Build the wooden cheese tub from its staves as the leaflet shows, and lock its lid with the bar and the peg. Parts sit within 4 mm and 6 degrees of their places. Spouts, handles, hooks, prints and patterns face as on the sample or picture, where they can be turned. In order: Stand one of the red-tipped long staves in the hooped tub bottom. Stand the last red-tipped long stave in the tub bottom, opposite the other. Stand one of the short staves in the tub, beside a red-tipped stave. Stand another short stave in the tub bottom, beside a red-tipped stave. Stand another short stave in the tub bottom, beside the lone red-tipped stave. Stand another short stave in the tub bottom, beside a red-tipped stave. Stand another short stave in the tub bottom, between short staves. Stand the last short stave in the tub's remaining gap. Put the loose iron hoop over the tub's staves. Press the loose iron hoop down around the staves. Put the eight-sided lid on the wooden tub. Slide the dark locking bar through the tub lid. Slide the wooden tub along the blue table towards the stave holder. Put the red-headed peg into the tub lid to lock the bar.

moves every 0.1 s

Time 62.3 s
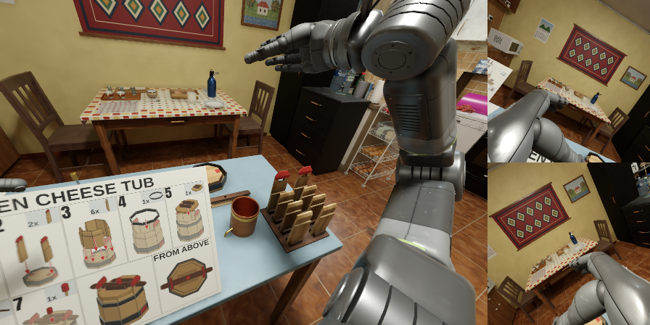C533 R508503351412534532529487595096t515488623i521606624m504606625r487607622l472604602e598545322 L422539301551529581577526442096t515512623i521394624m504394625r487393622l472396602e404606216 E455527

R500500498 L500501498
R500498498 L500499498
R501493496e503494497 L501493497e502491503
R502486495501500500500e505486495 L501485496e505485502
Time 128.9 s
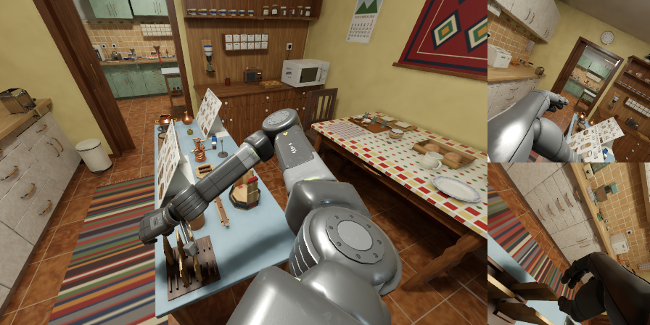C537 R434632329480591536408495462020t515529624i524564626m506564625r490540566l478539560e526556359 L395540299536528589586526457096t515512623i521394624m504394625r487393622l472396602e401604210 E445537

R502515498500499500500t500504501i500493500m500495500
R502517498t500504500m500495500
R502516498500499500500t500506500i500493500m500495500
R502512498t500506500i500493500m500495500
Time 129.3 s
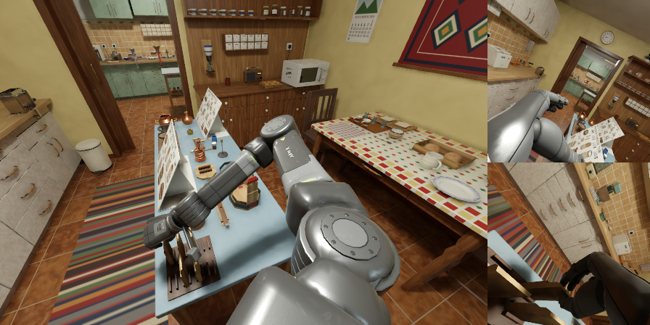C537 R435639329480591536408495461010t515533624i524557626m506559625r490540566l478539560e526561359 L395540299536528589586526457096t515512623i521394624m504394625r487393622l472396602e401604209 E445537

R501506498i500493499m500495500
Rt500501500i499497499m500495500
Rt500503499i499497499m500499500
Rt501509497i498495498m500498498
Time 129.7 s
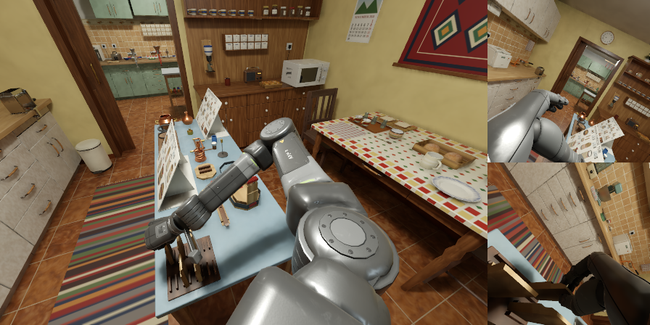C537 R435641328480591536408495461005t514534625i524554626m506555626r490540566l478539560e526562359 L395540299536528589586526457096t515512623i521394624m504394625r487393622l472396602e401604210 E445537

Rt502515496i498493498m500497498r500500497l501501498
R500494499t502517495i498491497m499494497
R500484499t502516495r500500497l501501497e501487501
R500471499r500500497l501500497e503479501
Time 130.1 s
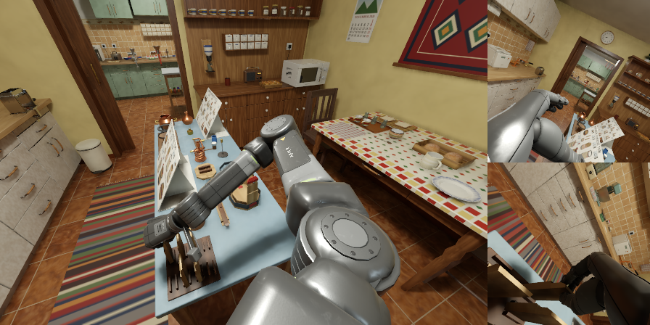C537 R435637328479591536408494461003t515536625i525554626m506555625r490540563l479540557e526560359 L395540299536528589586526457096t515512623i521394624m504394625r487393622l472396602e401604209 E445537

R501460499t502514495r500500497e506474500 Le500499500
R502452501500502500500r500500497l500500498e510470499
R504448506500505500500r500500497l500500498e515471498
R509450514500507499500e523475497
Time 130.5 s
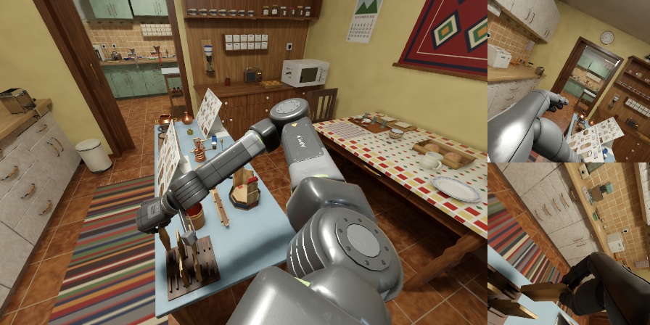C537 R436618331481591536406494465003t514536625i525553626m506555625r490540559l479540554e530549359 L395540299536528589586526457096t515512623i521394624m504394625r487393622l472396602e402604209 E445537

R515456524500509499500t502515495r500501497l500501498e529482495
R520466534500510500500e537490494
R523478541501510500500
R526489545501509500500r499501499l500501498
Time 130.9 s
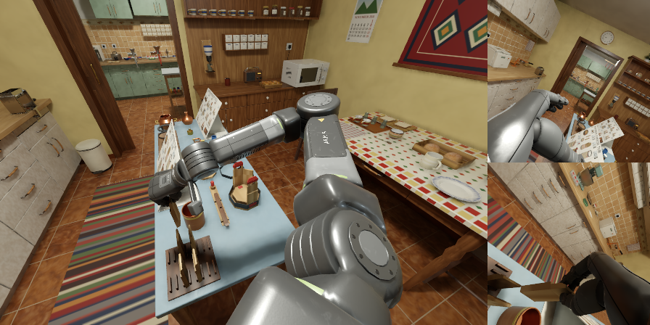C537 R443606343486591538403495476003t514536625i525553626m506555625r490541557l479541552e545544357 L395540299536528589586526457096t515512623i521394624m504394625r487393622l472396602e401604209 E445537

R527495547500509500500
R527498547500510500500
R526499546500510500500r500502499
R527498547501509499500
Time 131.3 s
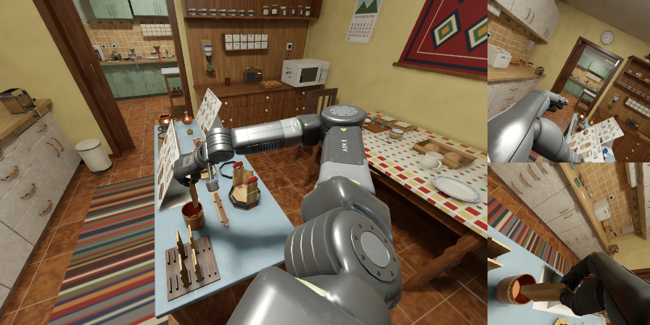C537 R454605363491591540401494490003t514536625i525553626m506555625r490542556l478542551e559550353 L395540299536528589586526457096t515512623i521394624m504394625r487393622l472396602e401604209 E445537

R527498546501509499500
R527498546501510500500
R527499547500510500500
R527501547500509500500
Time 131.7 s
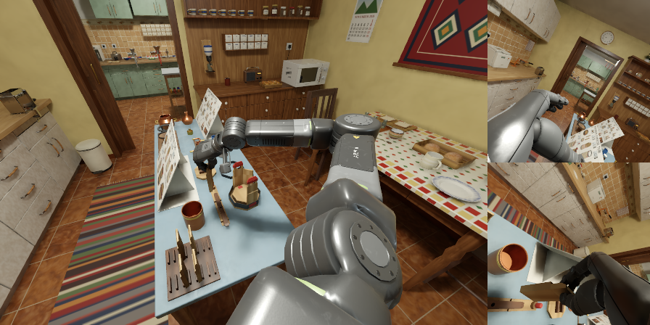C537 R467605386497591541400495505003t514536625i525553626m506555625r490543556l478542551e567554349 L395540299536528589586526457096t515512623i521394624m504394625r487393622l472396602e401604209 E445537

R526504546500509500500
R525512543501510500500
R522522539501510500500
R518533531501509500500
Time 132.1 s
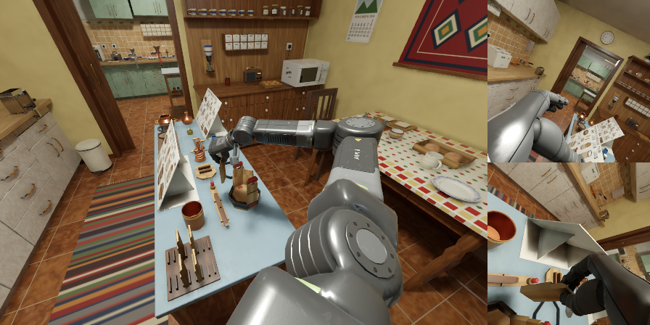C537 R476612403502591541402494518003t514536625i525553626m506555625r490543556l478542551e569556348 L395540299536528589586526457096t515512623i521394624m504394625r487393622l472396602e401604209 E445537

R512541520501507500500
R506540510501505500500
R503532503
R501520500500501500500
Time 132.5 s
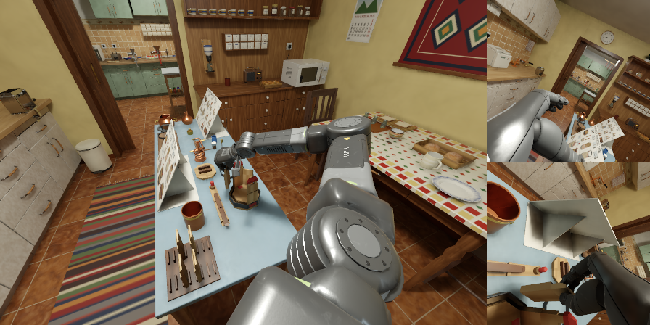C537 R479628408505591541403495524003t514536625i525553626m506555625r490543556l478542551e565556350 L395540299536528589586526457096t515512623i521394624m504394625r487393622l472396602e401604209 E445537

hold
hold
hold
hold
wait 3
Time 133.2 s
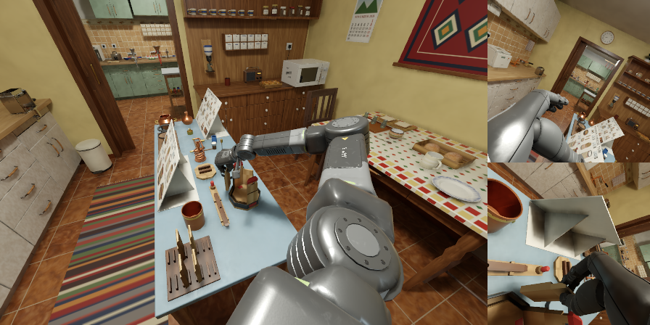C537 R479629408505591541403495524003t514536625i525553626m506555625r490543556l478542551e564556350 L395540299536528589586526457096t515512623i521394624m504394625r487393622l472396602e401604209 E445537

R505498497500502501500
R510499496500505502500
R513501495500506502500
R513502495500505502500
